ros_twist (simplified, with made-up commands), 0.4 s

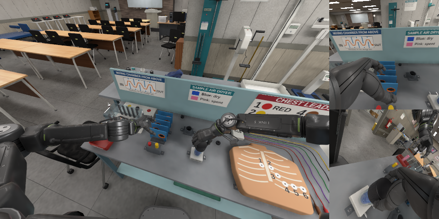R 437 -168 134, 0 0 -100, -15 99 0, 48, tips 12 8 104, 17 70 105, 3 69 105, -11 63 102, -23 65 91. L 462 86 236, 11 -60 -80, -98 -17 0, 64, tips 12 -1 105, 20 -78 106, 5 -78 105, -9 -34 55, -18 -32 50. Base. Camera 136 6 691, 70 5 -71, 7 -100 0

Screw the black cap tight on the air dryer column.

right_twist: {linear: {x: 0.000, y: 0.000, z: 0.000}, angular: {x: 0.00, y: 0.00, z: 0.00}}
right_gripper: {position: 0.065}
right_thumb: {thumb_x: -0.009, thumb_y: -0.086, thumb_z: 0.010}
right_index: {index_x: 0.002, index_y: 0.062, index_z: 0.005}
right_middle: {middle_x: 0.001, middle_y: 0.046, middle_z: 0.003}
right_ring: {ring_x: 0.000, ring_y: 0.037, ring_z: 0.000}
right_little: {little_x: 0.002, little_y: 0.028, little_z: 0.000}
left_twist: {linear: {x: 0.000, y: 0.000, z: 0.000}, angular: {x: 0.00, y: 0.00, z: 0.00}}
left_gripper: {position: 0.064}
left_thumb: {thumb_x: 0.000, thumb_y: 0.000, thumb_z: 0.000}
left_index: {index_x: 0.000, index_y: 0.000, index_z: 0.000}
left_middle: {middle_x: 0.000, middle_y: 0.000, middle_z: 0.000}
left_ring: {ring_x: 0.000, ring_y: 0.000, ring_z: 0.000}
left_little: {little_x: 0.000, little_y: 0.000, little_z: 0.000}
cmd_vel: {linear: {x: 0.000, y: 0.000}, angular: {z: 0.000}}
